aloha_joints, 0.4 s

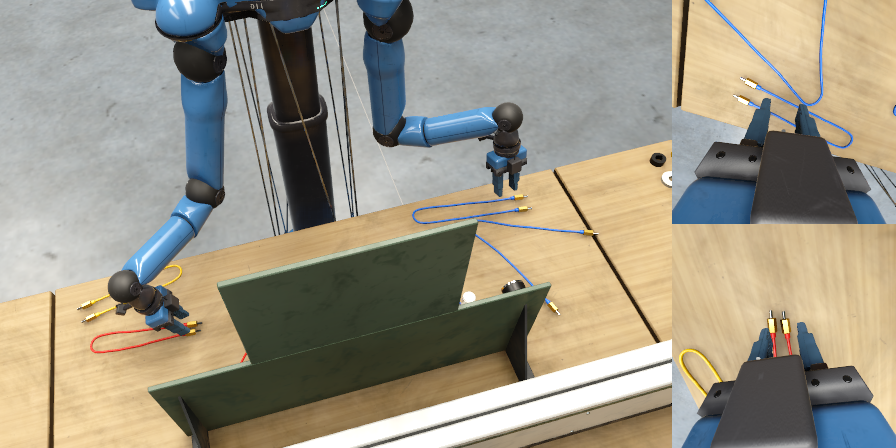R joints 41 14 87 18 -111 -124, 423 -430 65, 5 34 -94, 100 -4 4, 37. L joints 59 -4 122 12 -107 -44, 297 491 133, 26 4 -96, 18 -98 0, 37. Torso joints 833. Base. Camera 1206 -140 1473, -57 10 -82, 24 97 -6
[1.030, -0.071, 2.129, 0.210, -1.876, -0.771, 0.40, 0.719, 0.240, 1.513, 0.313, -1.933, -2.169, 0.40, 0.833, 0.000, 0.000, 0.000]

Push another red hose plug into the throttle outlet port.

[1.030, -0.071, 2.129, 0.210, -1.876, -0.771, 0.40, 0.716, 0.245, 1.492, 0.305, -1.922, -2.169, 0.24, 0.833, 0.000, 0.000, 0.000]
